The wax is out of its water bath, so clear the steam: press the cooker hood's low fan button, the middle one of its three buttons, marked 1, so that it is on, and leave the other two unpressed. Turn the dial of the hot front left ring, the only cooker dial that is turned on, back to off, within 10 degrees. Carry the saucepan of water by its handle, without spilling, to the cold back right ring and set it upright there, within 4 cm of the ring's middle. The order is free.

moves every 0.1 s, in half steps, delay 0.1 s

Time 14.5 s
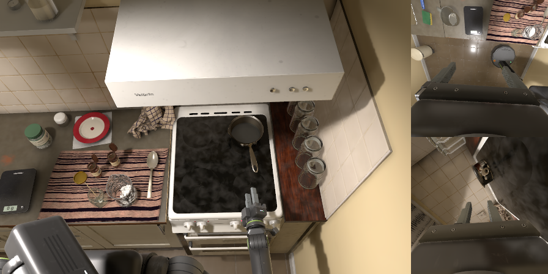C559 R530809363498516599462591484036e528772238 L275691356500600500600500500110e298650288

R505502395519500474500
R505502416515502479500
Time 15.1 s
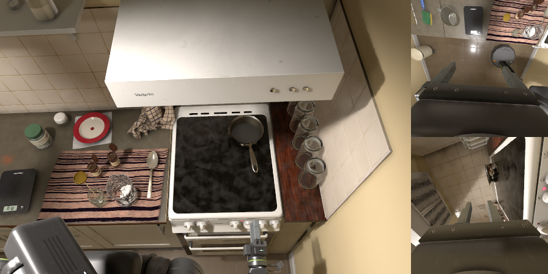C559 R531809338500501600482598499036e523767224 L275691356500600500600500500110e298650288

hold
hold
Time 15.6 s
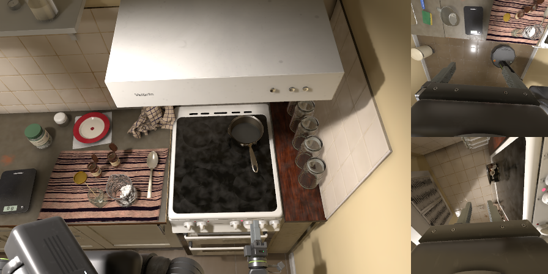C559 R531809338500501600483598499036e523767224 L275691356500600500600500500110e298650288

hold
hold
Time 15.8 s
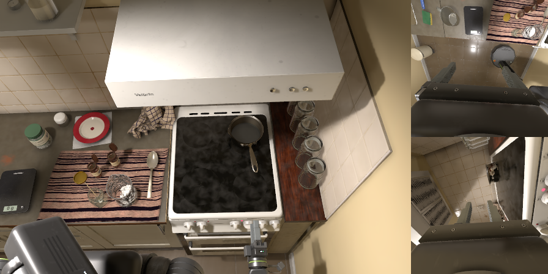C559 R531810338500501600483598499036e523767225 L275691356500600500600500500110e298650288

hold
R501502498 L501500496
R501508498e500510500 L501508496e500510500
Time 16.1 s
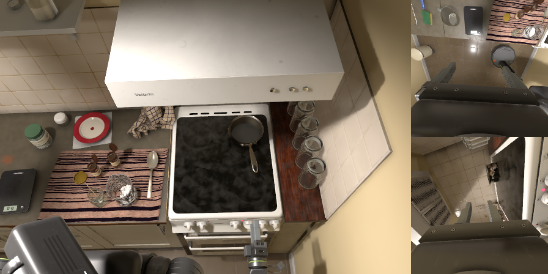C559 R531810339500501600483598499036e522767225 L275691356500600500600500500110e298650288

R500518497e500522500 L500518497e502520501
R500528497e500530500 L501528498e502530501
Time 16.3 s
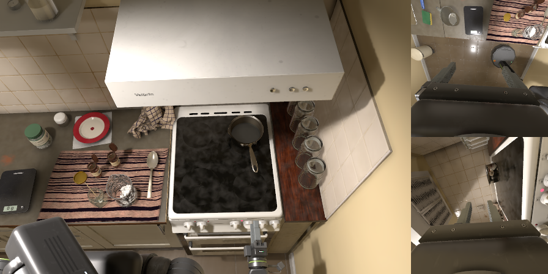C559 R531812338500501600483598499036e522769225 L275694356500600500600500500110e298653288

R501538498e499538502 L503536497e500536500
R501546498e496546502 L503546497e497542497
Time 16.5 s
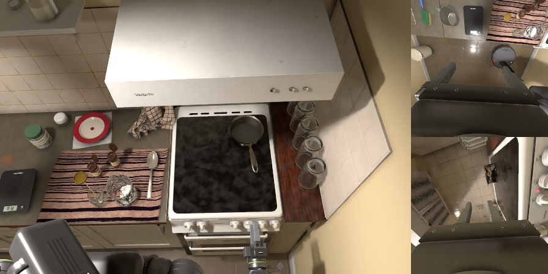C559 R531816339500501600483598499036e522774225 L275698356500600500600500500110e298657288

R501548498e495548503 L500546497e497544497
R501544498e496544502 L500544497e498542499
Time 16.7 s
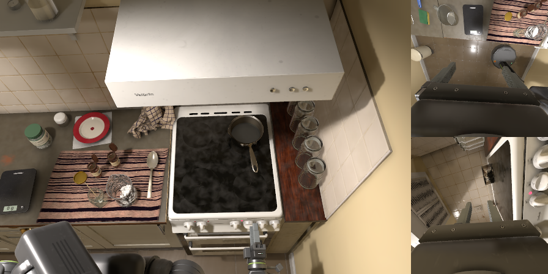C559 R531822339500501600483598499036e522779225 L275704356500600500600500500110e297662288

R500540497e499542502 L501540496e498540499
R500536497e501538498 L501536496e502538501
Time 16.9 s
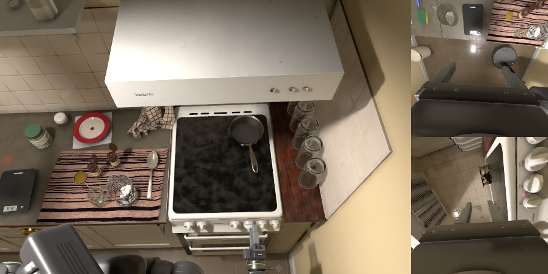C559 R531827339500501600483598499036e521784225 L275708356500600500600500500110e297666287

R501536498e501538498 L503536497e502538501
R501540498e499540502 L503538497e502538501
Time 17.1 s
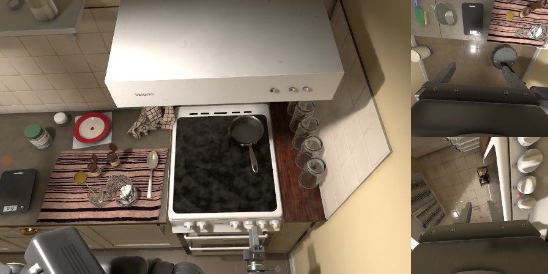C559 R531831338500501600483598499036e522788225 L275713356500600500600500500110e297671287

R501538498e500540500 L501536498e502538501
R501538498e500540500 L500538497e502540501
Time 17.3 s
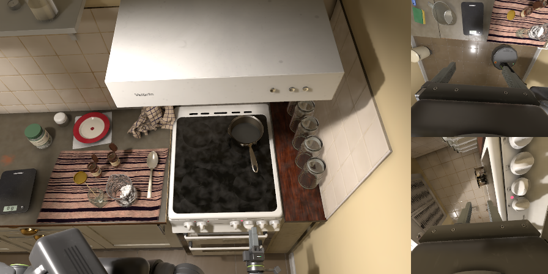C559 R531835338500501600483598499036e522792225 L275717356500600500600500500110e297675287

R501538498e500540500 L500538497e502540501
R500538497e500540500 L501538496e500540500
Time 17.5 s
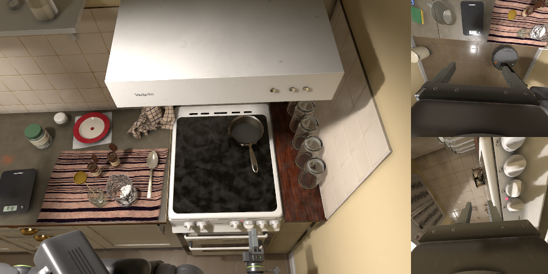C559 R531840339500501600483598499036e522797225 L275722356500600500600500500110e297679287

R500540497e498540499 L503538497e500540500
R501540498e499542502 L501538498e500540500
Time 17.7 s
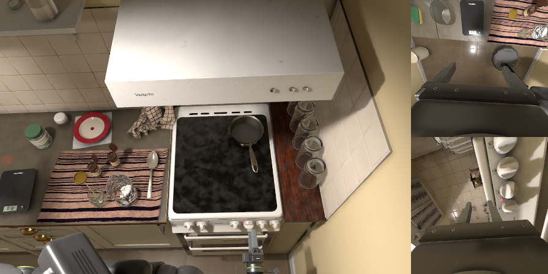C559 R531845338500501600483598499036e522801225 L275726356500600500600500500110e297684287

R501536498e500538500 L501534498e502538501
R501538498e500540500 L500536497e500538500
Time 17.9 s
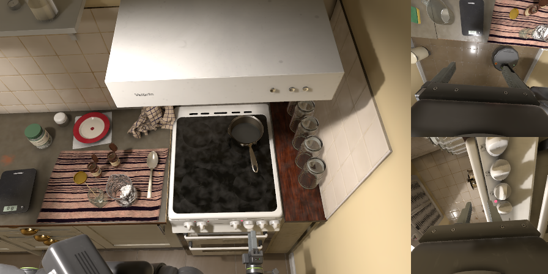C559 R531849338500501600483598500036e522806225 L275730356500600500600500500110e297688287

R501538498e500538500 L501538496e500538500
R498536499e500538500 L501536496e500538500
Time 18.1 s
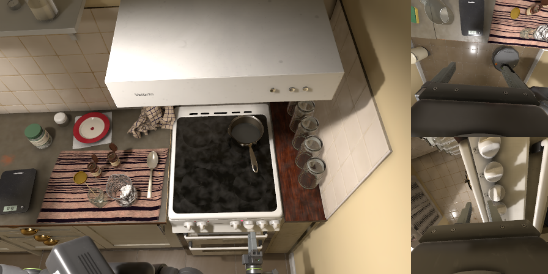C559 R531853338500501600482598499036e522810225 L275735356500600500600500500110e297693287

R500536497e500538500 L501536498e502538501
R501536498e500538500 L501536498e502538501
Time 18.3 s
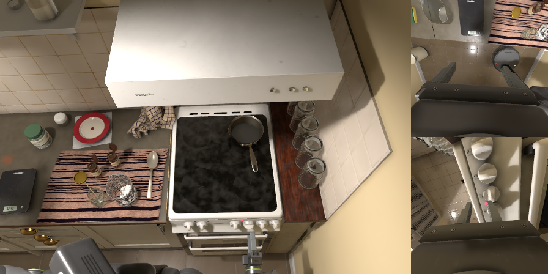C559 R531857338500501600483598499036e522814225 L275739356500600500600500500110e297697287

R501534498e501536498 L501534498e502536501
R501528498e504532498 L501526496e506534502
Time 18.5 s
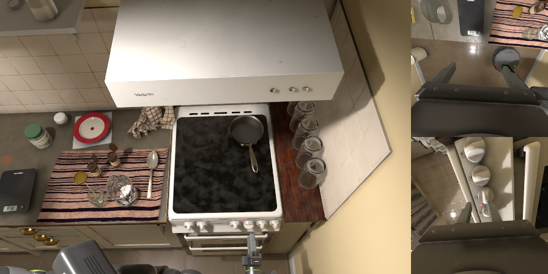C559 R531861338500501600483598499036e522818225 L275743356500600500600500500110e297701288

R501518498e505524497 L501516496e506526502
R501508498e503512497 L501506498e503512503
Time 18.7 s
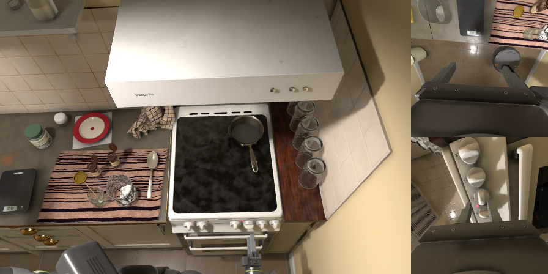C559 R531864339500501600482598499036e523821225 L275745356500600500600500500110e298704288

L501502498
hold
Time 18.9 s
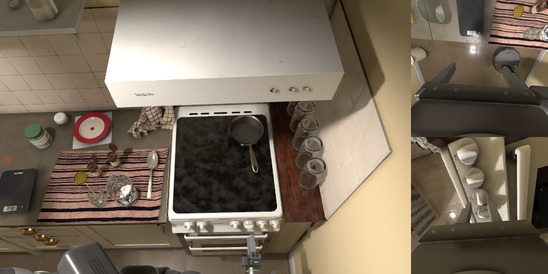C559 R531864338500501600482598499036e523821225 L275745356500600500600500500110e298704288

hold
hold
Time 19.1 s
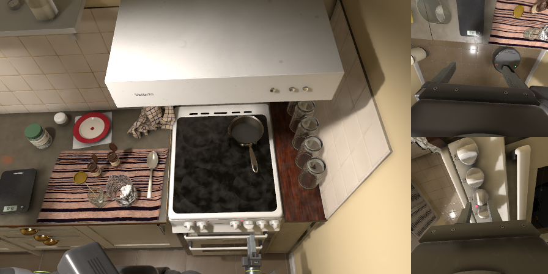C559 R531864339500501600483598499036e523821225 L275745356500600500600500500110e298704288

R496502515
R493504533
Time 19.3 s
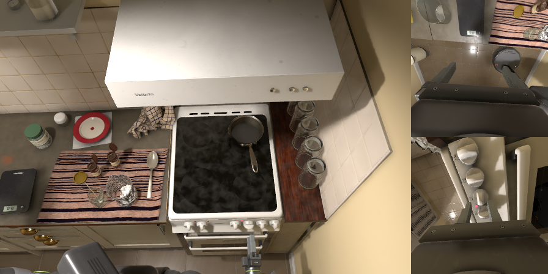C559 R531864340500501600483598499036e522822226 L275745356500600500600500500110e298704288

R495504540
R496502536
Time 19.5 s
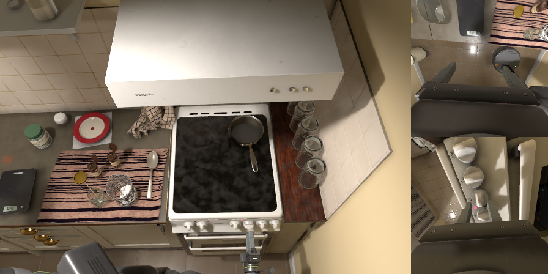C559 R530864345500500600483598500036e522825229 L275746356500600500600500500110e298704288

R498500527 L501498496
R500500518
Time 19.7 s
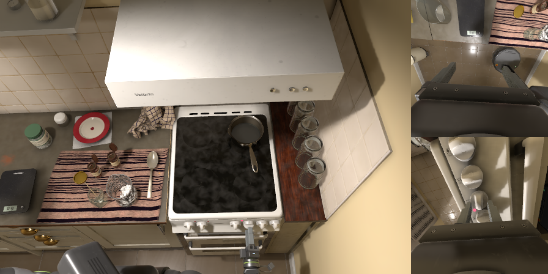C559 R530864348500500600483598500036e522827231 L275746356500600500600500500110e298704288

R501500508502500501500
hold
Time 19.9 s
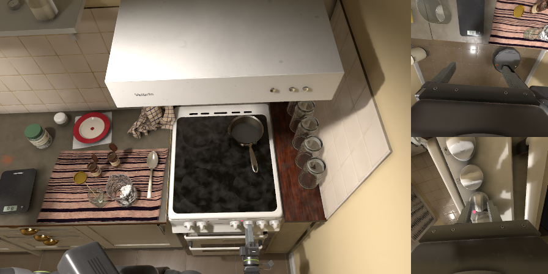C559 R530865349500500600482598500036e522828232 L275745356500600500600500500110e298704288

hold
R501500498500500500464
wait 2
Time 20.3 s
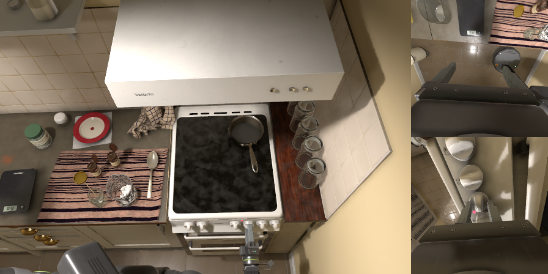C559 R530865350500500600482598500036e522828232 L275745356500600500600500500110e298704288

hold
hold
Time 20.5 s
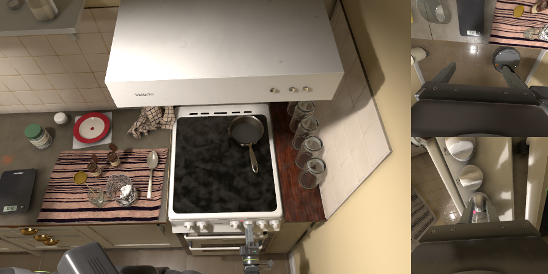C559 R530865350500500600482598500015e522828232 L275745356500600500600500500110e298704288

hold
hold
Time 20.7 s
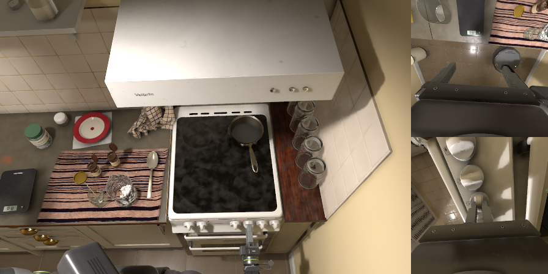C559 R530864350500500600482598500011e522828232 L275745356500600500600500500110e298704288

hold
R500500497500500494500
R500500497500502466500
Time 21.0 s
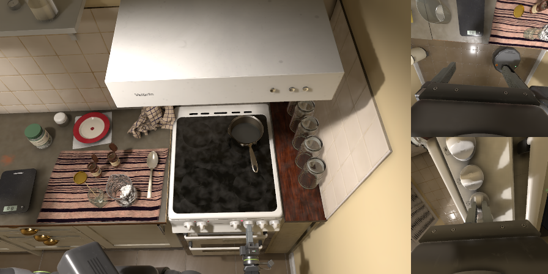C559 R530864350500500600483598500011e522828232 L275746356500600500600500500110e298704288

R500500497500502435500
R500500497500500413500
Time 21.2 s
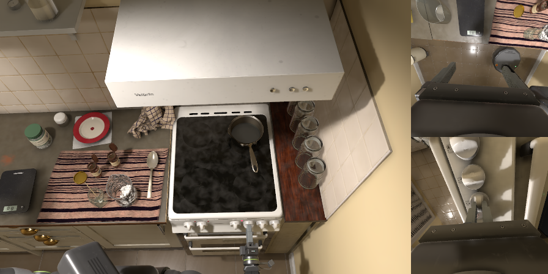C559 R530864350500500600500600500011e522828232 L275746356500600500600500500110e298704288

R500500497500500401500
R500500497499500395500
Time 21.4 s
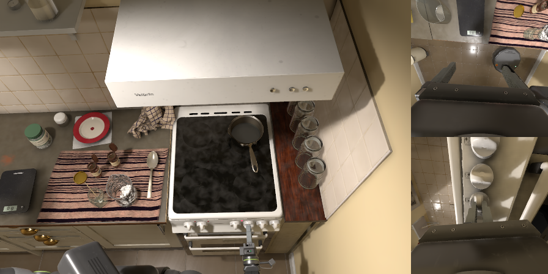C559 R530865350500500600535594500011e522828232 L275745356500600500600500500110e298704288

R500500497499500395500
R500498497501500396500
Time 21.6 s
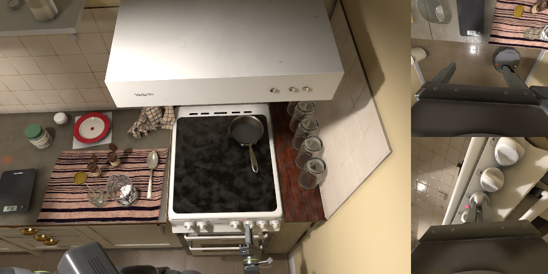C559 R530865350500500600570572500011e522828232 L275745356500600500600500500110e298704288

R500498497500500398500
R500498497500500416500
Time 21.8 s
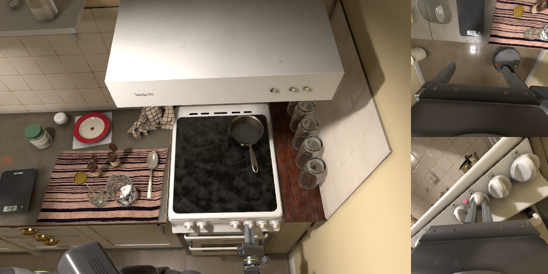C559 R530865350500500600592539500011e522828232 L275745356500600500600500500110e298704288

R498498499500500438500
R497498497500500466500
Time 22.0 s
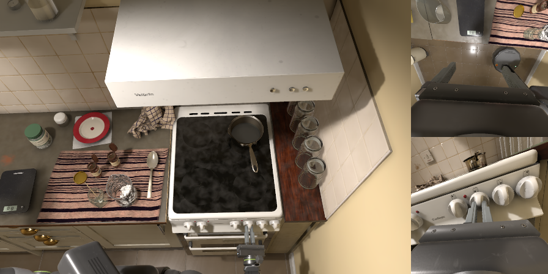C559 R530865350500500600599511500011e522828232 L276745356500600500600500500110e298704288

R497498497501500490500
hold
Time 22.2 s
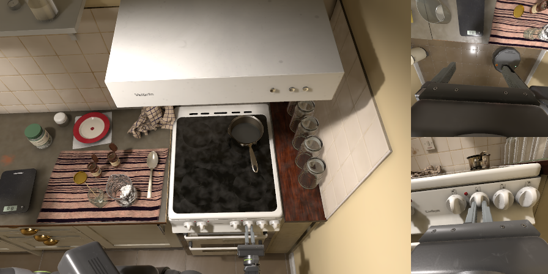C559 R530865350500500600600501500011e522828232 L276745356500600500600500500110e298704288

hold
E500491
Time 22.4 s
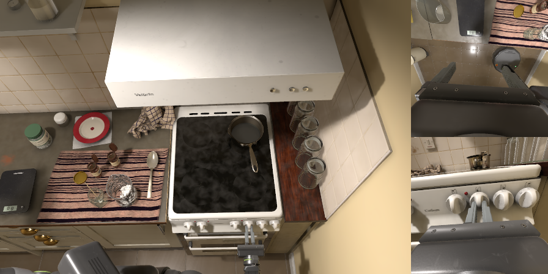C559 R530865350500500600600501500011e522828232 L276745356500600500600500500110e298704288

E500467
E500436
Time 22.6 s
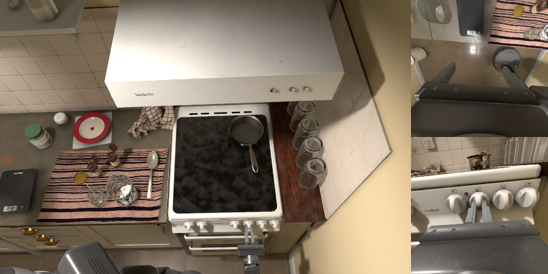C559 R530865350500500600600501500011e522828232 L276745356500600500600500500110e298704288

E500409
E500399
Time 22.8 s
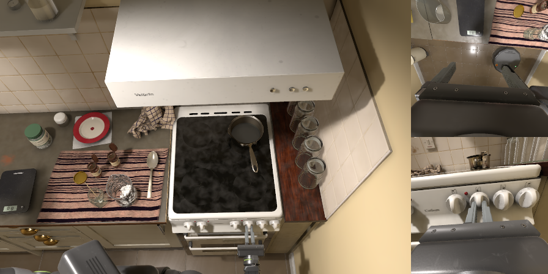C559 R530865350500500600600501500011e522828232 L276745356500600500600500500110e298704288

E500410
E500439
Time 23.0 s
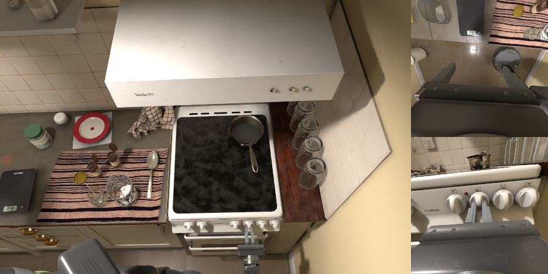C559 R530865350500500600600501500011e522828232 L276745356500600500600500500110e298704288

hold
hold
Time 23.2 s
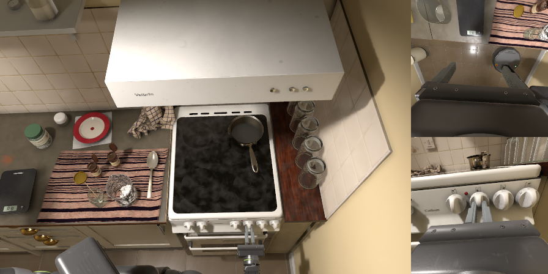C559 R530865350500500600600501500011e522828232 L276745356500600500600500500110e298704288

hold
hold
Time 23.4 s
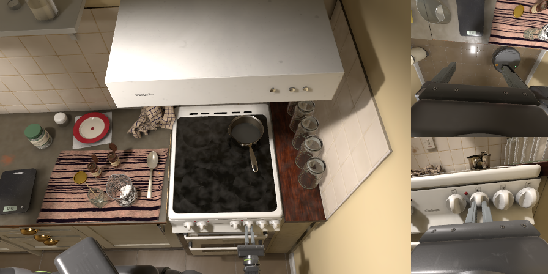C559 R530865350500500600600501500011e522828232 L276745356500600500600500500110e298704288

hold
hold
R497498497502500501521
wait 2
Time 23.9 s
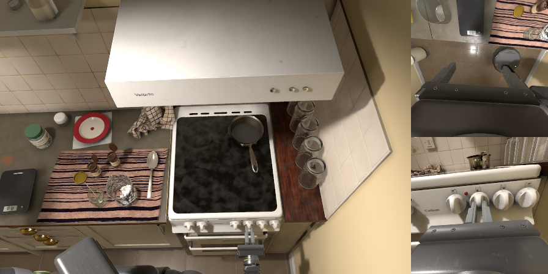C559 R530865350500500600600501500011e522828232 L276745356500600500600500500110e298704288

hold
hold
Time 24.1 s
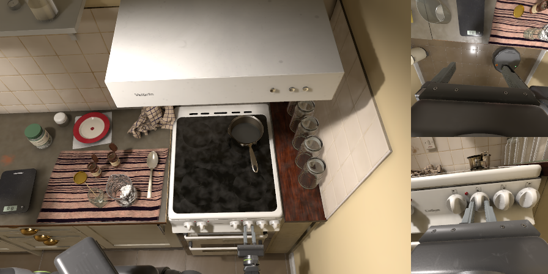C559 R529865349500500600600501500032e522828232 L275746356500600500600500500110e298704288

hold
R503500497
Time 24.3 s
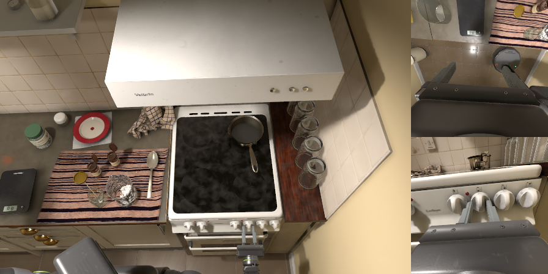C559 R529865349500500600600501500032e521828232 L275746356500600500600500500110e298704288

R501498480
R501496459
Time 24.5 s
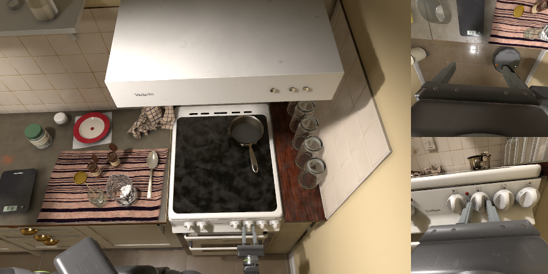C559 R530865348500500600600501500032e521827231 L275746356500600500600500500110e298704288

R502466454504494495500
R502428463509488492500
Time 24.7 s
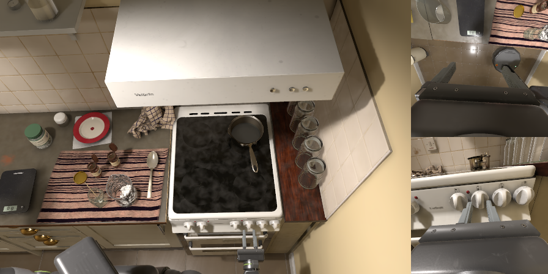C559 R530861343498499600600500502032e523822227 L275746356500600500600500500110e298704288

R497398487511482493500
R489382517511476493468
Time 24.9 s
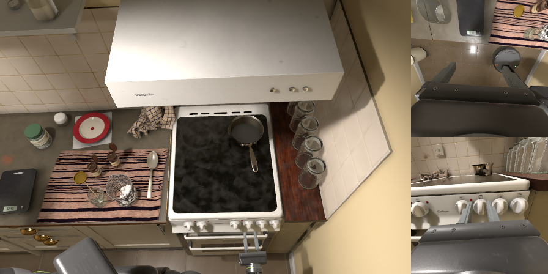C559 R530850341492495600600497508032e531813225 L275745356500600500600500500110e298704288

R478382544508472496500
R473390566504472501500
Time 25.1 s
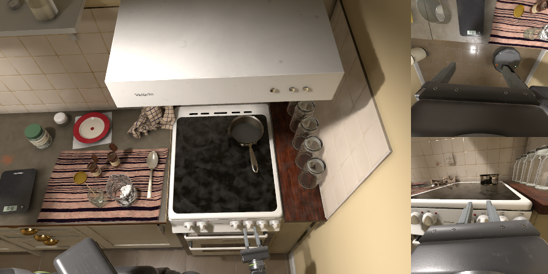C559 R527837345481493598598495519032e542802231 L275745356500600500600500500110e298704288

R470402582499476502500
R472414592494478500500
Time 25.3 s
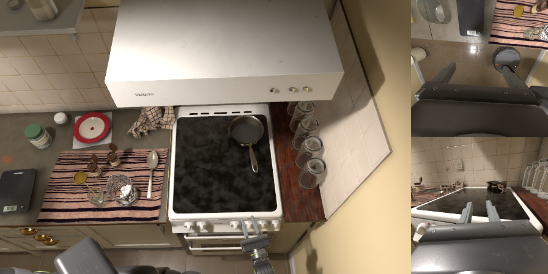C559 R524827355471493596596496528023e551793241 L276745356500600500600500500110e298704288

R474420596490482499500
R477422598488486498500
